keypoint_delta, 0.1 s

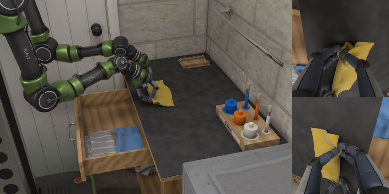R -20 819 1305, 27 96 6, -92 28 -28, 0, tips 0 -10 143, 12 2 145, -12 1 146. L -41 830 1470, 16 99 3, 95 -16 28, 0, tips 0 5 145, 12 -6 147, -12 -7 147. Base. Camera 1649, -2 53 85, 100 5 0

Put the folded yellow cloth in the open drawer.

R495501500t500522487i500481489m500480488 L494499501503499498503500498t500471481i500524487m500524487 B500500500
